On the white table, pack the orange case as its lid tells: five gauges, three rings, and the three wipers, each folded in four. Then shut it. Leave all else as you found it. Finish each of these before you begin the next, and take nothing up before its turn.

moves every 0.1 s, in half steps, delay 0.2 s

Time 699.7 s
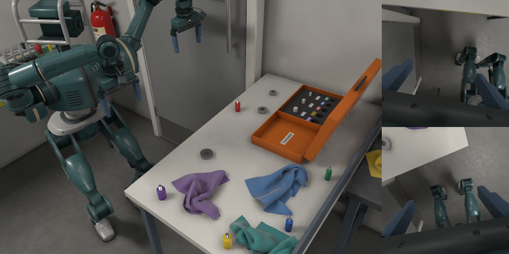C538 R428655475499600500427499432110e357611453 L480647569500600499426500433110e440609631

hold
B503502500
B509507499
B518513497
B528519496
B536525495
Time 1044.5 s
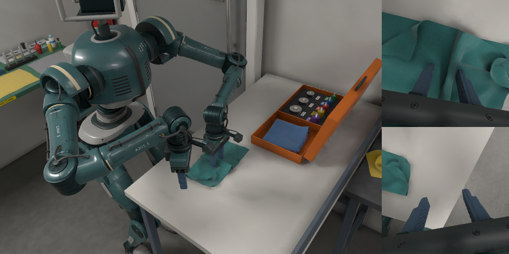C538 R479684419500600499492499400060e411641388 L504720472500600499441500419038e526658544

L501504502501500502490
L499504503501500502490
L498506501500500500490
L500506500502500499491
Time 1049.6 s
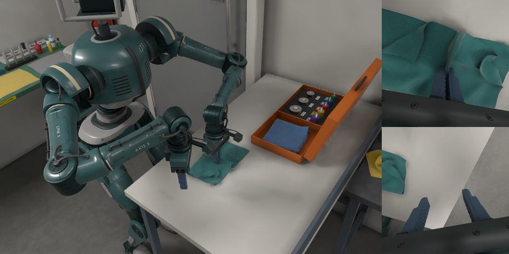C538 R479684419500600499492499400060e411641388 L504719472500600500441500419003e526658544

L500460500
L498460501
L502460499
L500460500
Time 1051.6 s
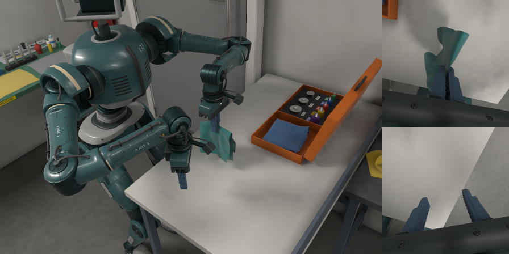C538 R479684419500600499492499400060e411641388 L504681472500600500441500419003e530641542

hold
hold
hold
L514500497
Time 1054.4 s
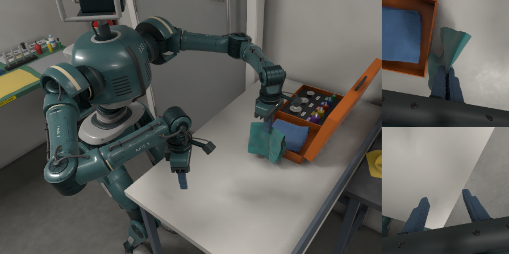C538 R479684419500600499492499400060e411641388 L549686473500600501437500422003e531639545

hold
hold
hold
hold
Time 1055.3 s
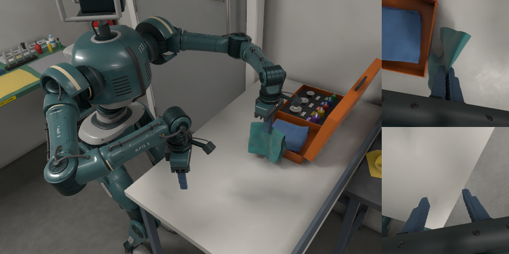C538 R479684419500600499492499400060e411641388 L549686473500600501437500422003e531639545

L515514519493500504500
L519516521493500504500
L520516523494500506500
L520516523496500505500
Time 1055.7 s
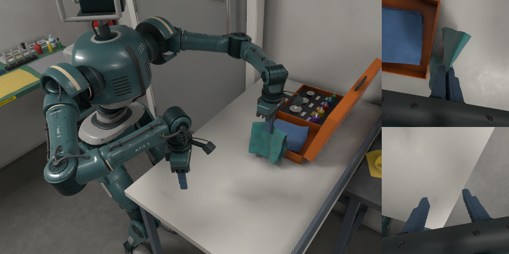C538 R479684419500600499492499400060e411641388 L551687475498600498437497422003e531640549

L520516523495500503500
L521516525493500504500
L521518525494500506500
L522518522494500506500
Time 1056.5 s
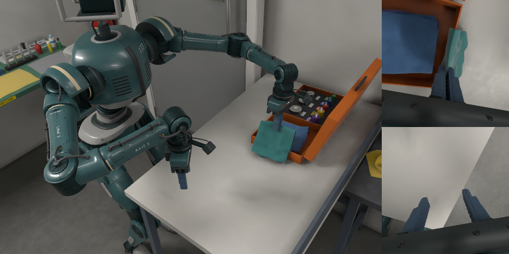C538 R479684418500600499492499400060e411641388 L560695486491599488438485423003e530644559

L520518523491500508500
L517516522491500508500
L518518524492500507500
L520518523492500507500
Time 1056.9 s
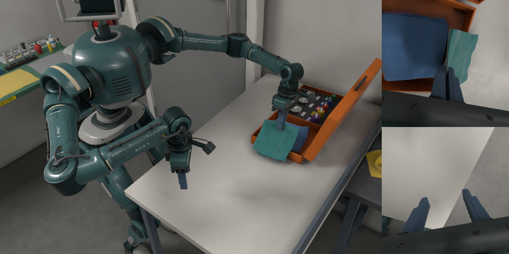C538 R479684419500600499492499400060e411641388 L564699491486597481439477424003e530647563

L520516523494500506500
L521514525495500503500
L522514527497500502500
L522514527497500502500e500496504
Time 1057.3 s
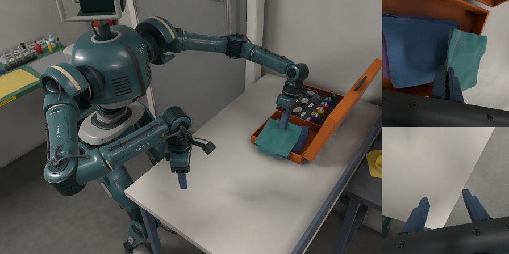C538 R479684419500600499492499400060e411641388 L568702496481595476440469426003e529648565

L521514525497500502500
L522512527
L520512528
L522512527501500502500
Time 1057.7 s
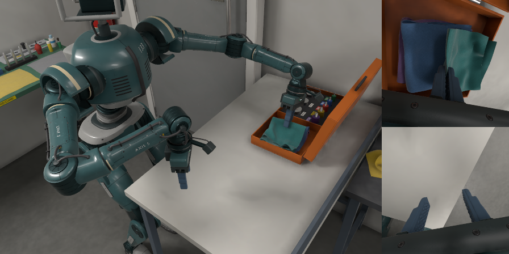C538 R479684419500600499492499400060e411641388 L573705502479594473441466427003e529648566

L516508521
L511504512500500500500
L506502506
hold
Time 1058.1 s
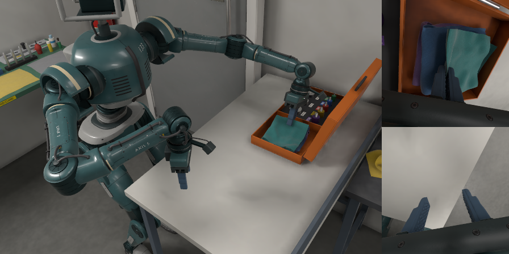C538 R479684419500600499492499400060e411641388 L577708507478594473441465427003e529649566

hold
hold
L501500502
L505502504
L506502506
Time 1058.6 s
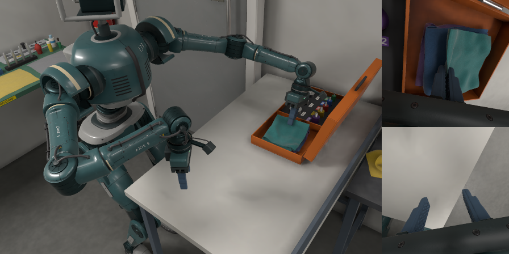C538 R479684419500600499492499400060e411641388 L578708508479594473441466427003e529649566

L507502508
L508502509
L507504508
L505502504
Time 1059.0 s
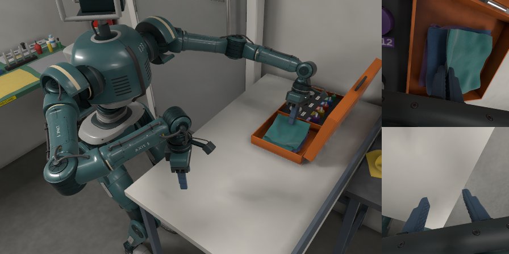C538 R479684419500600499492499400060e411641388 L580709509479594473441466427003e529649565

L504502502
hold
L501500502
hold
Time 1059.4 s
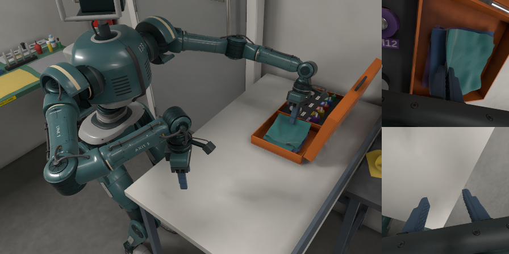C538 R479684419500600499492499400060e411641388 L580709510479594473441466427003e529649565

hold
L498488497503500498500
L493476492505500497500
L489466488506500494500
L488460486509500492500
L488458486509500492500
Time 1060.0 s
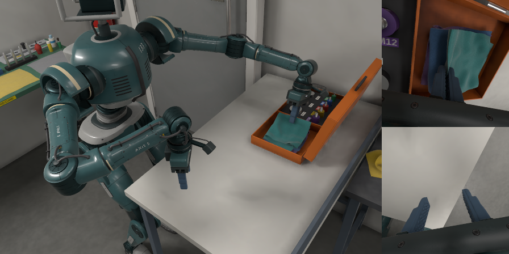C538 R479684419500600499492499400060e411641388 L580707510480595475441468426003e529648565

L487458485509502492500
L486458483509502492500
L485458481509500492500
L485460481509500492500
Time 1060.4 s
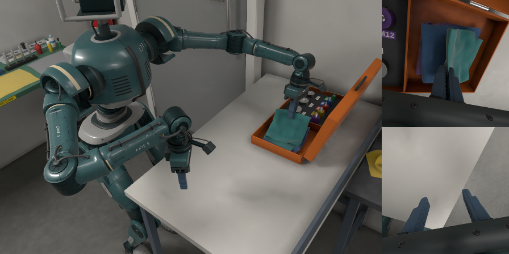C538 R479684419500600499492499400060e411641388 L577698507486597482439477425003e529644567

L482462480510500494500e506474490
L483462478509500495500e505474488
L483462478509500492500e504480486
L480464477509500492500e503486485
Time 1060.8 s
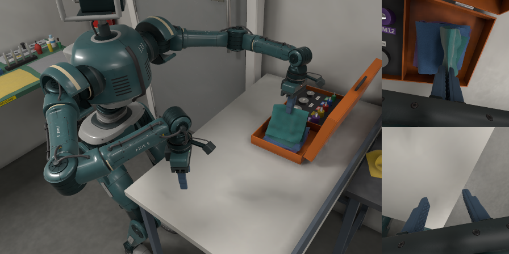C538 R479684419500600499492499400060e411641388 L574689502491599489438486423003e530640566

L479466475509500492500
L477468472509500492500
L477472472508500493500
L473476469
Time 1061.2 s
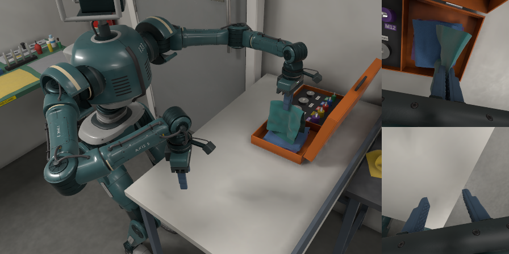C538 R479684419500600499492499400060e411641388 L569681497497600496437495422003e531636562

L471480466
L470484464
L468488463
L468490463
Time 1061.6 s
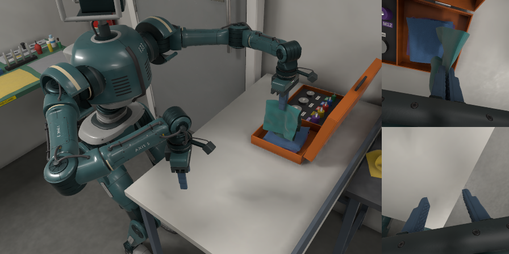C538 R479684419500600499492499400060e411641388 L564675490500600500437500422003e532634557

L468490463
L469490462
L470492464
L478494473
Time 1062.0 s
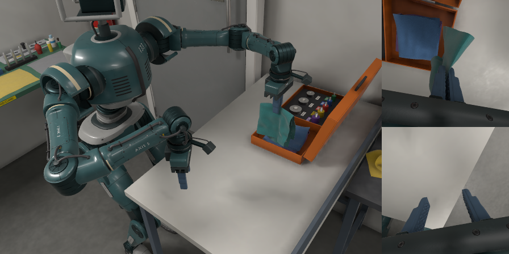C538 R479684419500600499492499400060e411641388 L557673482500600500437500422003e532634552

L486496483
L493498492
hold
hold
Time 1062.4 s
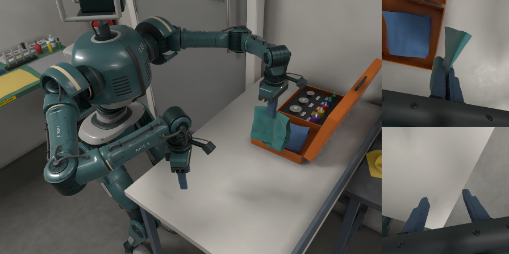C538 R479684419500600499492499400060e411641388 L552671476500600500437500422003e531633547

hold
L479484475e498484480
L469478462
L512508514
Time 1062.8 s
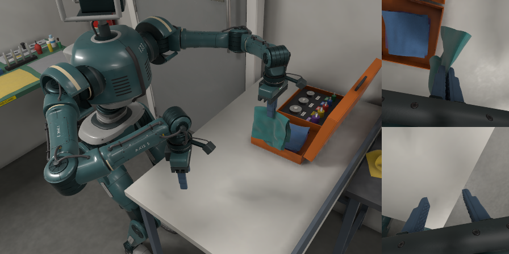C538 R479684419500600499492499400060e411641388 L551671476500600500437500422003e531633547

L554540566
L515510519500500500500
L456468447
L485490481
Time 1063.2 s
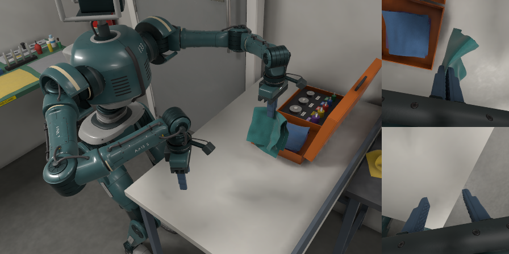C538 R479684418500600499492499400060e411641388 L553673478500600500437500422003e532633549

L546532557
R505498504500500500500 L535524545
L487490485e500488484
L472480463
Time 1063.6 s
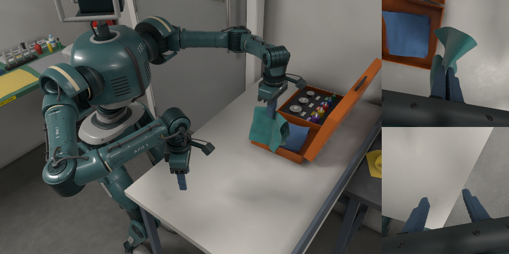C538 R478684418500600500492500400060e411641388 L553673478500600500437500422003e531634549

hold
hold
L501500502
hold
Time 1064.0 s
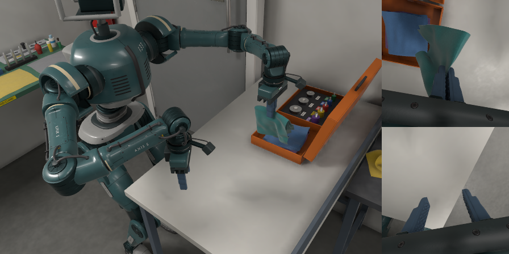C538 R479684418500600500492500400060e411641388 L551671476500600500437500422003e531632547

hold
hold
hold
hold
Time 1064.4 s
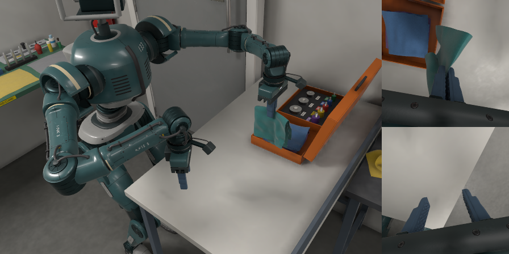C538 R479684418500600500492500400060e411641388 L551671476500600500437500422003e531632547

hold
hold
hold
hold
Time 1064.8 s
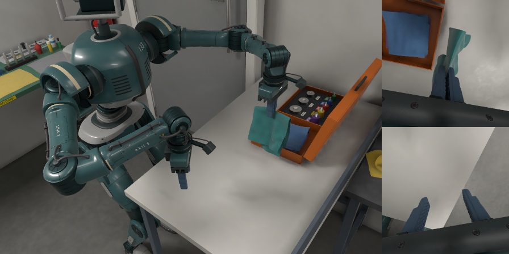C538 R479684418500600500492500400060e411641388 L551671476500600500437500422003e531632547

hold
hold
hold
hold
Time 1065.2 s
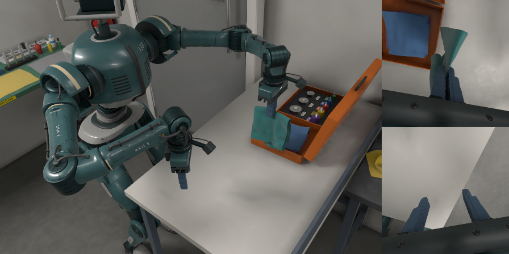C538 R479684419500600500492500400060e411641388 L551671476500600500437500422003e531632547

hold
hold
hold
hold
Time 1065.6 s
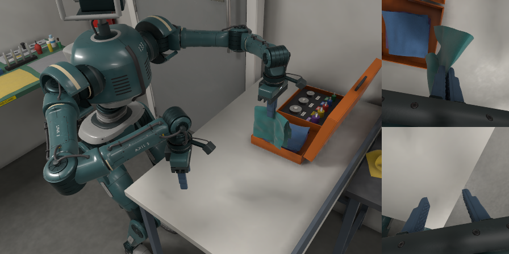C538 R479684418500600500492500400060e411641388 L551671476500600500437500422003e531632547

hold
hold
hold
hold
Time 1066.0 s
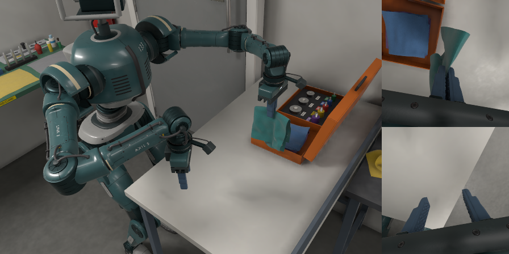C538 R479684419500600500492500400060e411641388 L551671476500600500437500422003e531632547

hold
hold
hold
hold
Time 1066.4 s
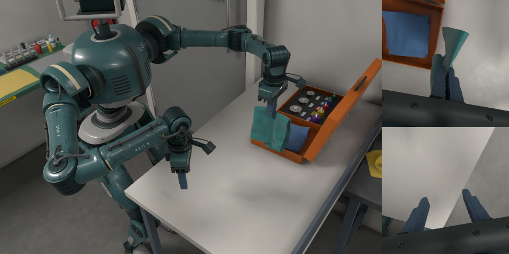C538 R479684418500600500492500400060e411641388 L551671476500600500437500422003e531632547

hold
hold
hold
hold
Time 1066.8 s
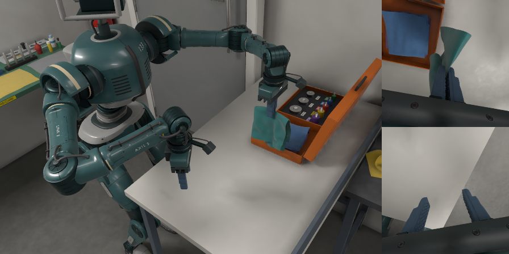C538 R479684418500600500492500400060e411641388 L551671476500600500437500422003e531632547

hold
hold
hold
hold
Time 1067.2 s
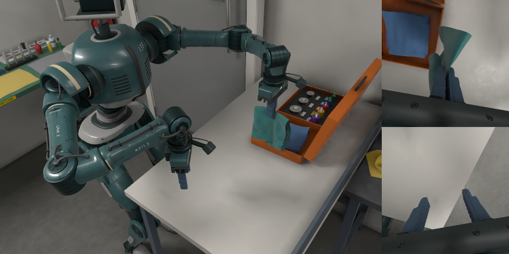C538 R479684418500600500492500400060e411641388 L551671476500600500437500422003e531632547

hold
hold
hold
hold
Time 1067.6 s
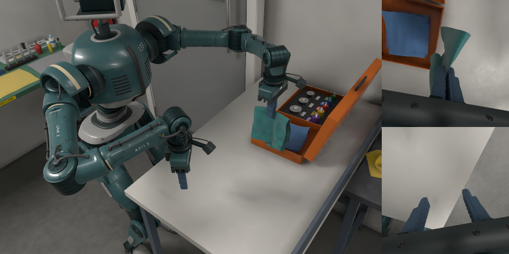C538 R479684418500600500492500400060e411641388 L551671476500600500437500422003e531632547

L500500500500516500500
L500500500500534500500
L500500500500548500500
L500500500500560500500
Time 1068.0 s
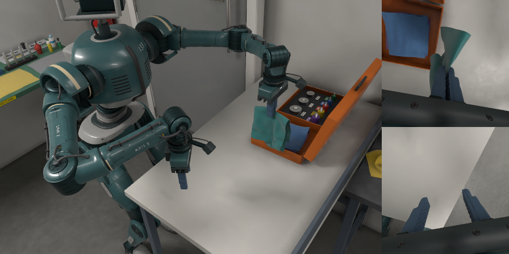C538 R479684418500600500492500400060e411641388 L551671476500600500433500425003e531632547

L500500500500568500500
L500500500500570500500
L500500500500574500500
L500500500500578500500
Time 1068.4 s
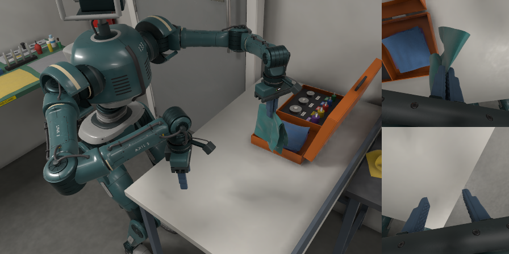C538 R479684419500600500492500400060e411641388 L551671476500600500408500460003e531633547

L500500500501578502500e500490504
L500500500501578502500
L500498500500574500500
L500498500500566500500
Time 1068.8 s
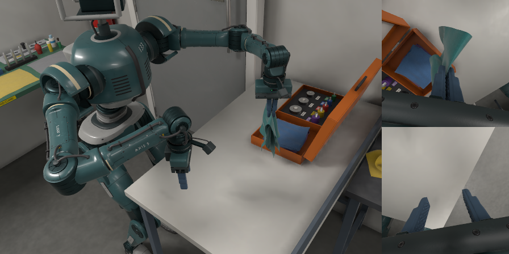C538 R479684418500600500492500400060e411641388 L551672476500600500401500516003e531632547

L501500502500556500500
L500500500500548500500
L500500500500534500500
L500500500500522500500
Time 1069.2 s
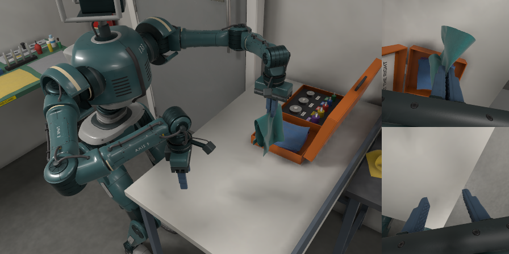C538 R479684418500600500492500400060e411642388 L551671476500600500422500562003e531631547

L500500500500512500500
hold
hold
hold
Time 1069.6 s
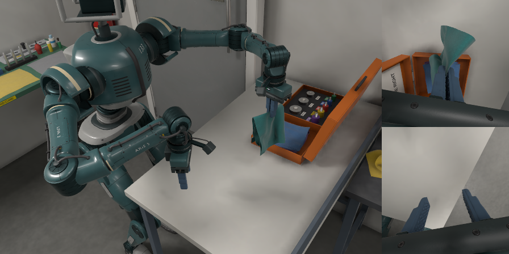C538 R479684418500600500492500400060e411642388 L551671476500600500435500576003e531631547

hold
hold
hold
hold
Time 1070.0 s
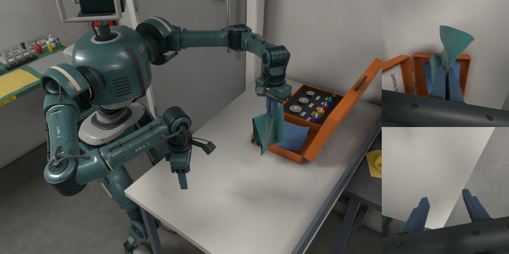C538 R479684419500600500492500400060e411642388 L551671476500600500435500576003e531631547

hold
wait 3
L499500498500490500500
L499500498500482500500
L499502498500474500500
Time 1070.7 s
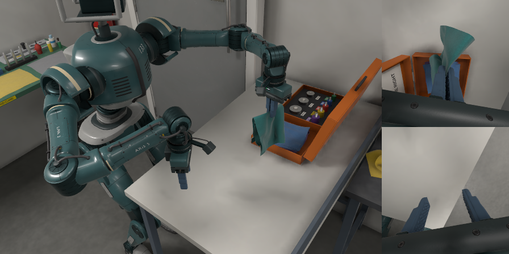C538 R479684418500600500492500400060e411642388 L551671476500600500434500575003e531631547

L498502497500468500500
L498502497500464500500
L496504498500464500500e500496500
L496504498500466500500
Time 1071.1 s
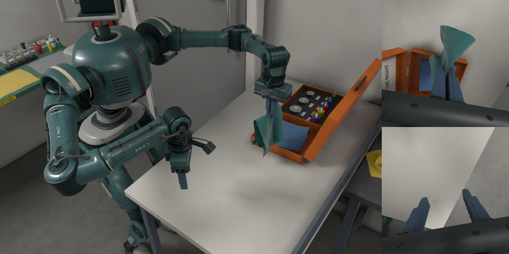C538 R479684418500600500492500400060e411642388 L551672475500600500420500560003e531632546

L498502497500466500500
L498502497500464500500
L498502497500464500500
L496504498500464500500
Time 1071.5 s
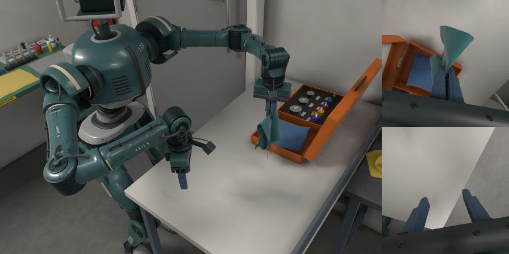C538 R479684419500600500492500400060e411641388 L550672475500600500407500536003e531632546

L498504497499464498500
L498502497499466498500
L498502497500466500500
L499502498500466500500
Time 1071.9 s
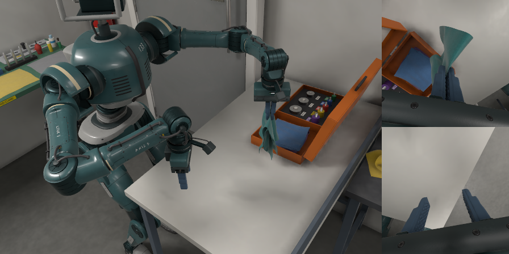C538 R479684418500600500492500400060e411641388 L550673474500600500400500509003e531633546

L499502498500464500500
L497502499500464500500
L497504499500466500500e501498497
L498508497500466500500
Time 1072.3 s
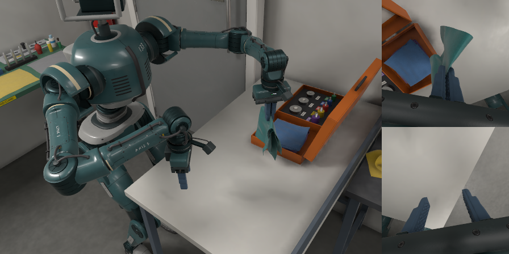C538 R479684418500600500492500400060e411641388 L549673473500600500402500482003e531633545

L498512497500464500500
L499518498500464500500
L499522498500466500500
L500522500500466500500
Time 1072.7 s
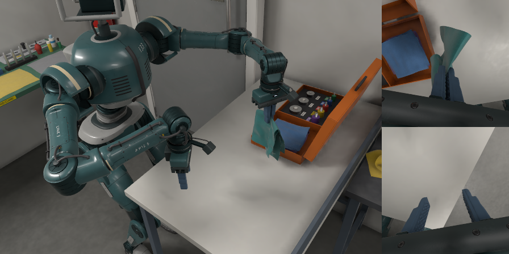C538 R479684418500600500492500400060e411641388 L549676473500600500410500457003e531634545

L500522500500464500500
L500522500500464500500
L502520499499466498500
L502516499499474498500
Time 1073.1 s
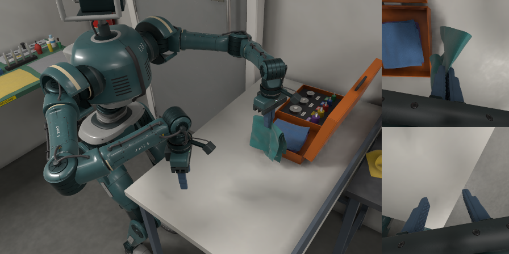C538 R479684418500600500492500400060e411641388 L549681473500600500427500432003e531638545

L500510500500484500500
L500506500500492500500e501496502
hold
hold
